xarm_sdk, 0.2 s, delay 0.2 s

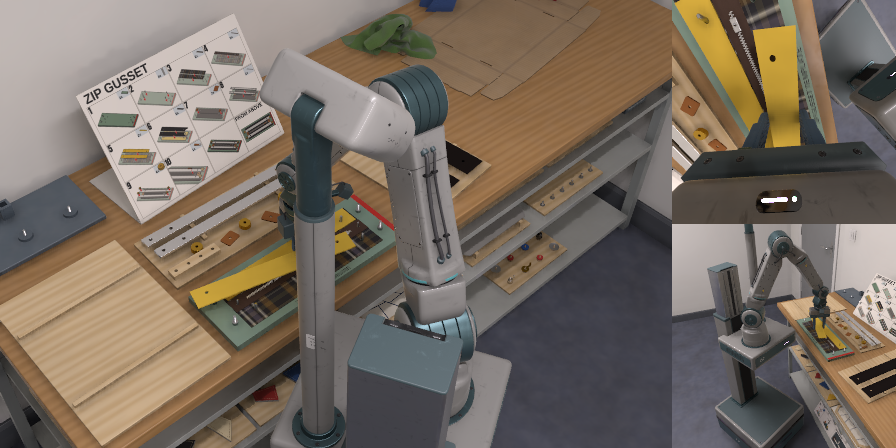R 267 311 76, 0 1 -100, -69 -73 -1, 43. Base. Camera -816 -141 1379, 65 23 -72, 34 -94 0
arm.set_servo_cartesian([267.2, 310.6, 75.8, -179.5, 0.1, -43.3])
arm.set_gripper_position(333)
base.move(0.0, 0.0, 0.0)

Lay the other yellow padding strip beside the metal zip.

arm.set_servo_cartesian([321.3, 262.1, 64.7, -179.8, -0.5, -29.6])
arm.set_gripper_position(287)
